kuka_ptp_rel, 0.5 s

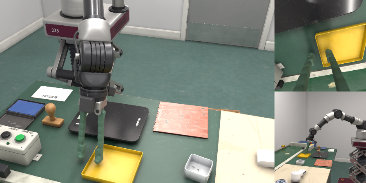R joints -36 65 -11 68 -1 32 34, 682 327 27, 30 -1 -95, 1 100 -1, 32. Torso joints 183. Camera 1175 599 588, -80 -23 -55, -28 96 0

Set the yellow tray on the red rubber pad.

PTP_REL {A1 -0.01, A2 0.17, A3 0.04, A4 -0.19, A5 0.03, A6 0.13, A7 0.05}
GRIP(0.0)
